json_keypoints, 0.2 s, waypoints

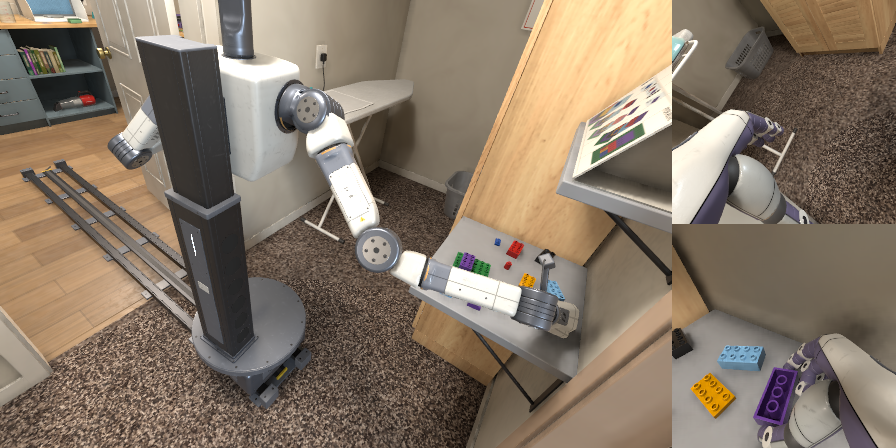R 178 -856 17, 68 18 -71, 26 -97 0, 43, tips 15 7 124, 15 87 126, 6 44 74, -10 40 66, -21 39 59. L 320 300 -11, 0 0 -100, -77 64 0, 96, tips 15 12 123, 21 -106 124, 4 -106 125, -13 -107 122, -28 -104 102. Camera -552 -631 610, 71 37 -60, 53 -85 10
{"right": {"points": [96.3, -877.6, 102.5, 169.9, -825.0, 17.4, 186.2, -886.4, 17.4], "thumb": [15.1, 6.8, 124.4], "index": [15.1, 87.0, 125.6], "middle": [6.0, 43.5, 73.9], "ring": [-9.9, 40.3, 66.3], "little": [-21.3, 39.1, 59.3]}, "left": {"points": [319.5, 300.2, 109.3, 275.1, 337.6, -10.7, 364.0, 263.0, -10.7], "thumb": [15.0, 12.0, 123.1], "index": [21.1, -105.6, 124.2], "middle": [4.0, -106.2, 125.3], "ring": [-12.6, -106.9, 121.5], "little": [-28.2, -104.4, 102.2]}}

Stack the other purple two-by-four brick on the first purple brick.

{"right": {"points": [96.3, -877.6, 102.6, 170.7, -828.0, 17.5, 185.5, -883.5, 17.4], "thumb": [15.1, 10.8, 124.4], "index": [15.1, 84.0, 125.1], "middle": [6.0, 43.6, 74.0], "ring": [-10.0, 40.3, 66.5], "little": [-21.4, 39.2, 59.4]}, "left": {"points": [319.5, 300.1, 109.3, 275.1, 337.5, -10.7, 364.0, 262.9, -10.7]}}
